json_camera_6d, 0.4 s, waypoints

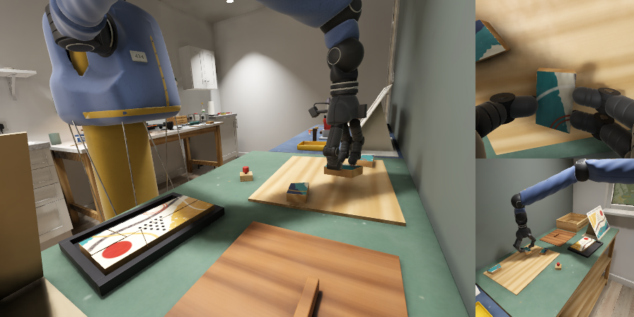R 270 19 563, 9 97 24, 70 -23 67, 36, tips 0 -30 159, 15 29 160, -15 29 160. Camera 242, -7 -97 -25
{"arm": {"position": [0.270, 0.019, 0.563], "rotation": [-0.705, -0.106, 0.701, 0.704, -0.229, 0.673], "gripper": 0.036, "thumb": [0.000, -0.030, 0.159], "index": [0.015, 0.029, 0.160], "middle": [-0.015, 0.029, 0.160]}}

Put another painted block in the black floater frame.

{"arm": {"position": [0.191, -0.004, 0.549], "rotation": [-0.471, 0.130, 0.873, 0.781, -0.399, 0.481], "gripper": 0.021, "thumb": [0.000, -0.025, 0.157], "index": [0.015, 0.024, 0.159], "middle": [-0.015, 0.024, 0.159]}}
